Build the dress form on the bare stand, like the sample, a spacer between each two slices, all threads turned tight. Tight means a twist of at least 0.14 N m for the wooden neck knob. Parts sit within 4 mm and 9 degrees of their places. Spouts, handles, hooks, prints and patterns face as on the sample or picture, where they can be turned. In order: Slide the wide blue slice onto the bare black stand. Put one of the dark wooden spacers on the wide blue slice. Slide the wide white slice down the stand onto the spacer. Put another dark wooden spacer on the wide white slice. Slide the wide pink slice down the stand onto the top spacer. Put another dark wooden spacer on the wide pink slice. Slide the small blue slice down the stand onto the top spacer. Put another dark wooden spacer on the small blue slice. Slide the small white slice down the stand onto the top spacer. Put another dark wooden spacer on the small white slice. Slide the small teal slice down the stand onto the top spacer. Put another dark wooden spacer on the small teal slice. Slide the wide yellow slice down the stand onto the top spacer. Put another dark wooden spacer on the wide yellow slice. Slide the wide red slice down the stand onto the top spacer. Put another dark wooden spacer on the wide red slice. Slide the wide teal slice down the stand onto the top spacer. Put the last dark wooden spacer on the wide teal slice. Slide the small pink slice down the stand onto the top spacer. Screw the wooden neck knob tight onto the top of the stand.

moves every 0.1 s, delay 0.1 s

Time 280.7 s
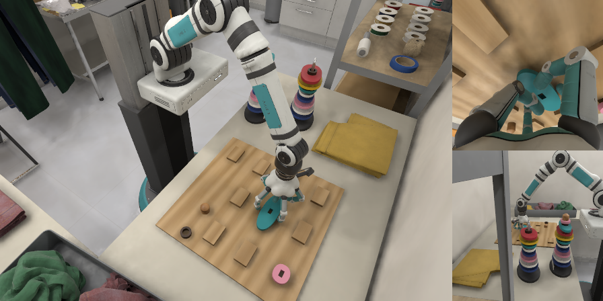C550 R541702365497600496444495417095t500528600i526492608m541556647r459556647l474492608e497564419

hold
Rm492488500r508489500
hold
Rm493490500r507490500
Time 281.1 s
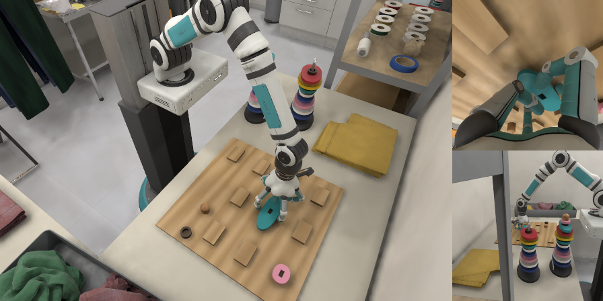C550 R541702365497600496444495417088t500528600i526492608m537552647r463552647l474492608e497564419

Rm495493500r505494499
Rm492494500r507493499
Rm490493499r510492498
Rm487494499r512492498
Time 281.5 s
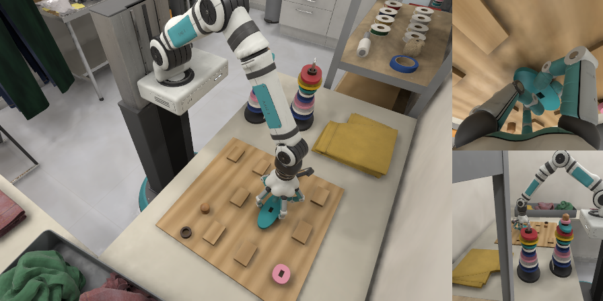C550 R541702365497600496444495417078t500528600i526492608m535544647r465544646l474492608e497564419

Rm486497498r514494498
Rm485499498r516498499
Rm486500498r515499500
hold
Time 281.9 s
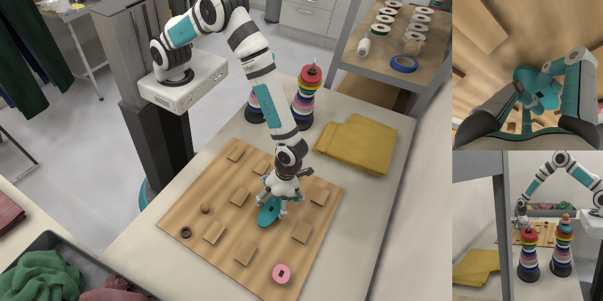C550 R541702365497600496444495417075t500528600i526492608m534542647r466541646l474492608e497564419

hold
R499494500
R499487500
R499481501
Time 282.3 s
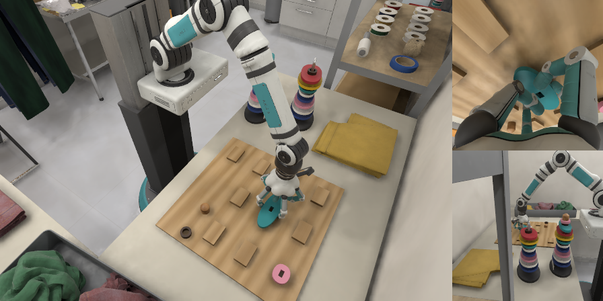C550 R541700365497600496444495417076t500528600i526492608m534544646r466542647l474492608e496564419

R500476503
R502467509
R504460517
R506458526500498500500
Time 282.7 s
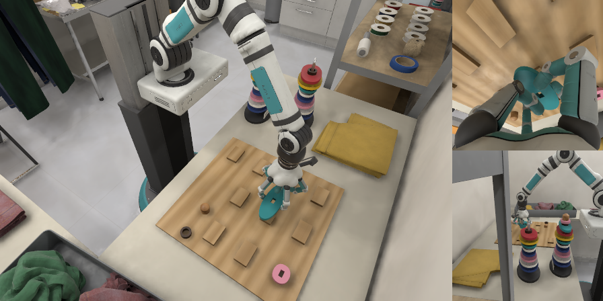C550 R542688368497600496444495417076t500528600i526492608m534544646r466542647l474492608e493557423

R508460532500497500500
R509462535500497500500
R510465537500496501500
R510467539501496501500
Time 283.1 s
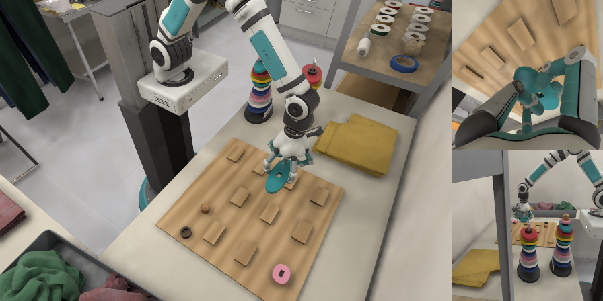C550 R546671382498600495448494415076t500528600i526492608m534544646r466542647l474492608e487547436

R511468540501496500500
R511468540501495500500
R511469541501495500500
R511470541500496500500
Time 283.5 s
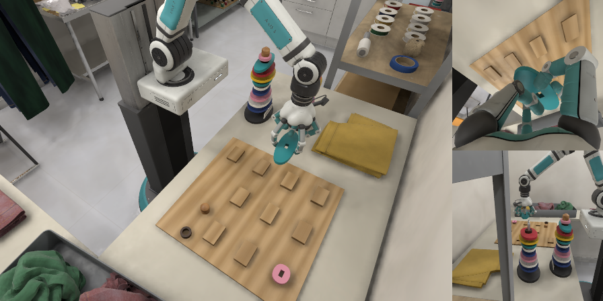C550 R552657400497600495454494411076t500528600i526492608m534544646r466542647l474492608e482540448

R511471542500496500500
R512472542501496500500
R513473542501496500500
R513473542501495500500
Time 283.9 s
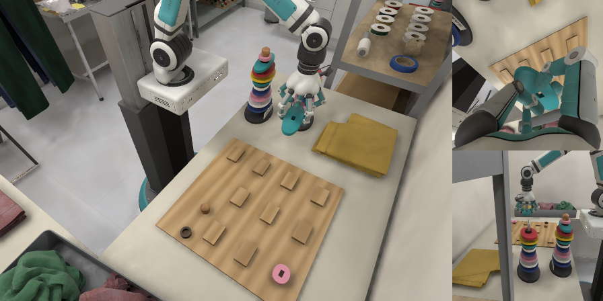C550 R557645419498600495459494409076t500528600i526492608m534544646r466542647l474492608e476536458

R513473543501495500500
R513474543501496499500
R514475543501496499500
R514476543501496500500
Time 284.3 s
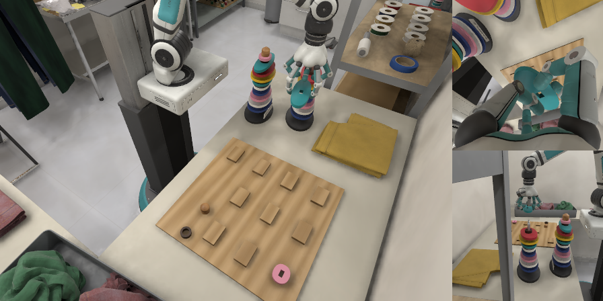C550 R564633438498600495466495406076t500528600i526492608m534544646r466542647l474492608e473534463

R515477543500496500500
R516479544500495500500
R517480544501496500500
R518483545501497500500
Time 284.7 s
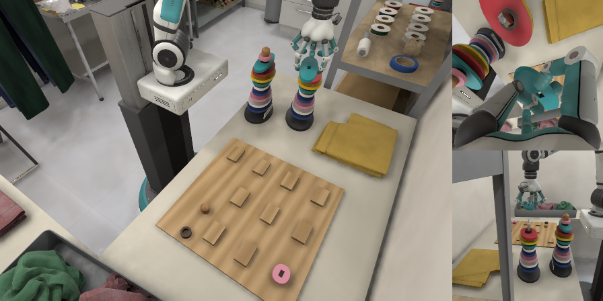C550 R572624458499600495473494404076t500528600i526492608m534544646r466542647l474492608e474534467

R519487545501498500500
R520494545
R519502544
R515511535
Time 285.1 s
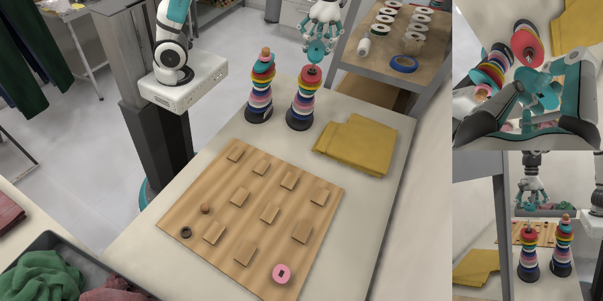C550 R581620479498600495475495403076t500528600i526492608m534544646r466542647l474492608e481537472

R510518524500499499500
R505518512
R500513503
R498506499
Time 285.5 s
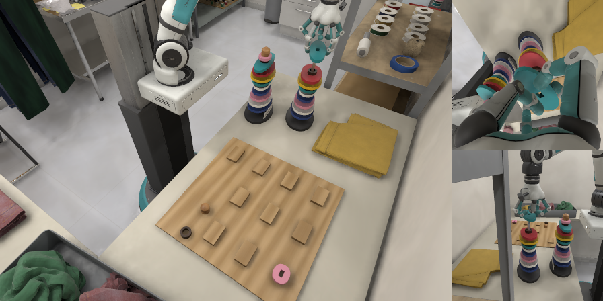C550 R586627488499600495476495403076t500528600i526492608m534544646r466542647l474492608e488540475

R498501499
hold
hold
hold
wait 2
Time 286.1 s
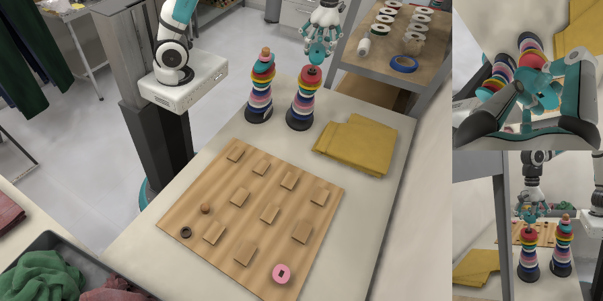C550 R586628488499600495476495403076t500528600i526492608m534544646r466542647l474492608e488540475

hold
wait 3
R497500498500499501500
R497502497499499502500
R497505498499499501500
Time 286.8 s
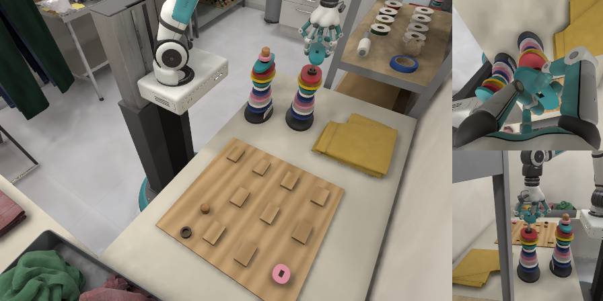C550 R585629487498600495476495403076t500528600i526492608m534544646r466542647l474492608e489540475

R497507499
R498508499
R499508499
R499508500
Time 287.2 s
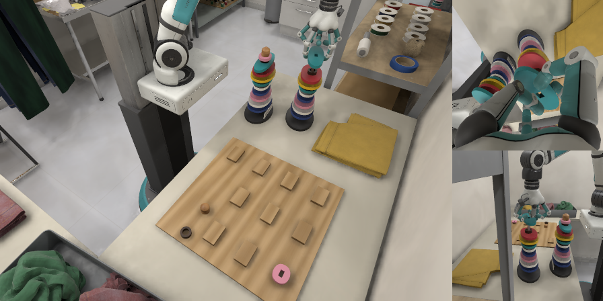C550 R585632487497600494477494403076t500528600i526492608m534544646r466542647l474492608e490541475

R498509500
R498510500
R498511500
R498513500
